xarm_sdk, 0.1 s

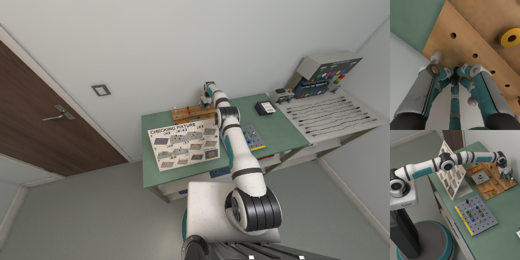R 885 94 57, 33 4 -94, -2 100 3, 23, tips 0 -19 147, 19 -6 146, 11 16 146, -11 16 147, -19 -6 146. Base. Camera 18 188 861, 59 0 -81, 0 -100 0
arm.set_servo_cartesian([885.1, 94.0, 56.8, 177.9, 19.1, -179.5])
arm.set_gripper_position(121)
arm.move_thumb(0.0, -18.9, 146.5)
arm.move_index(19.1, -6.4, 146.3)
arm.move_middle(11.3, 16.0, 146.5)
arm.move_ring(-11.2, 15.7, 146.8)
arm.move_little(-18.8, -6.1, 146.2)
base.move(0.0, 0.0, 0.0)

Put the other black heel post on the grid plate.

arm.set_servo_cartesian([885.1, 94.0, 56.9, 177.9, 19.1, -179.5])
arm.set_gripper_position(87)
arm.move_thumb(0.0, -16.0, 146.5)
arm.move_index(16.4, -5.3, 146.3)
arm.move_middle(9.6, 13.6, 146.4)
arm.move_ring(-9.6, 12.9, 146.8)
arm.move_little(-16.1, -5.5, 146.2)
